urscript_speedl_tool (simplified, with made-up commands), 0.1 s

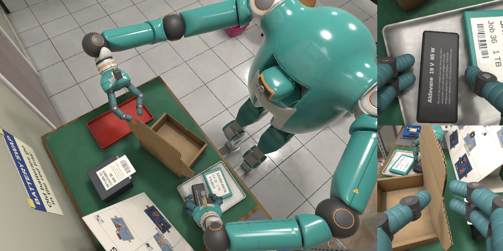R -130 667 357, 49 47 -73, -78 -13 -61, 20, tips 0 -19 146, 12 18 147, -12 18 147. L 101 875 135, -7 83 55, 98 -5 21, 55, tips 0 37 145, 12 -36 146, -12 -36 146. Base. Camera 911, 6 90 43, 100 -6 0

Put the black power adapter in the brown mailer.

right: speedl(in_tool([0.000, 0.000, 0.000, 0.00, 0.00, 0.00]), a=5)
right: rq_move(214)
right: set_thumb([0.000, 0.000, 0.000])
right: set_index([0.000, 0.000, 0.000])
right: set_middle([0.000, 0.000, 0.000])
left: speedl(in_tool([-0.012, -0.001, 0.011, 0.00, 0.00, 0.00]), a=5)
left: rq_move(167)
left: set_thumb([0.000, 0.074, 0.000])
left: set_index([0.000, -0.085, 0.000])
left: set_middle([0.000, -0.085, 0.000])
set_base([0.000, 0.000, 0.00])
